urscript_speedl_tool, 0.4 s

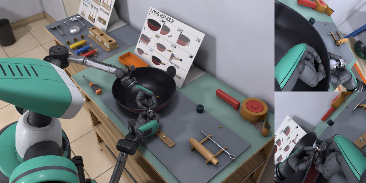R -21 879 806, -8 13 99, 99 12 6, 0, tips 17 36 106, 19 55 108, 7 44 65, -10 43 58, -22 41 53. L -21 878 808, 6 38 -92, -92 -33 -20, 0, tips 18 -36 107, 19 -55 108, 6 -44 63, -10 -43 56, -22 -42 51. Base. Camera 952, -5 68 73, 100 8 0

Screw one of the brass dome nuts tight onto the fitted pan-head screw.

speedl(in_tool([0.001, 0.000, -0.001, 0.00, 0.00, 0.00]), a=5) # right
rq_move(255) # right
set_thumb([0.000, 0.000, 0.000]) # right
set_index([0.000, 0.000, 0.000]) # right
set_middle([0.000, 0.000, 0.000]) # right
set_ring([0.000, 0.000, 0.000]) # right
set_little([0.000, 0.000, 0.000]) # right
speedl(in_tool([-0.002, 0.002, -0.001, -0.01, 0.01, -1.72]), a=5) # left
rq_move(243) # left
set_thumb([0.000, 0.010, 0.001]) # left
set_index([-0.001, -0.011, 0.000]) # left
set_middle([0.000, 0.000, 0.000]) # left
set_ring([0.000, 0.000, 0.000]) # left
set_little([0.000, 0.000, 0.000]) # left
set_base([0.000, 0.000, 0.000])
